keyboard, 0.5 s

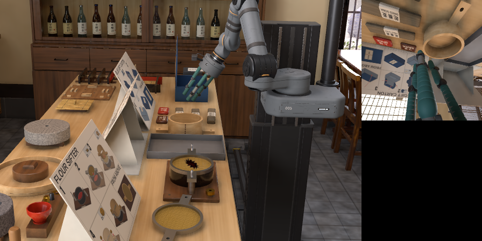R 52 629 2165, -55 83 5, 67 48 -56, 38. Base. Camera 772, 1 32 95, 100 -2 0

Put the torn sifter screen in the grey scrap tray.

> d2 r12
